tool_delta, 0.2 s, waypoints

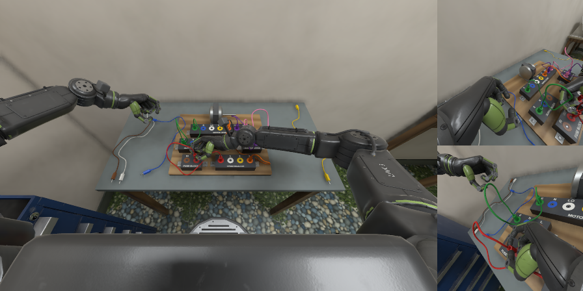R -97 508 283, -70 44 -57, -47 32 82, 0, tips 15 36 105, 23 56 109, 6 45 62, -11 43 56, -23 42 51. L -251 433 425, 54 81 -24, -42 1 -91, 12, tips 17 -28 107, 17 -66 108, 6 -44 74, -10 -40 66, -22 -39 60. Base. Head 0 56. Camera 586, 0 83 56, 100 0 0

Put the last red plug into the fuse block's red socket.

R496501501t505512493i497488492m500500500r500500500l501500500 L500500500500500500501t500500500i500500500m500500500r500500499l501500499 B500500500 E500499
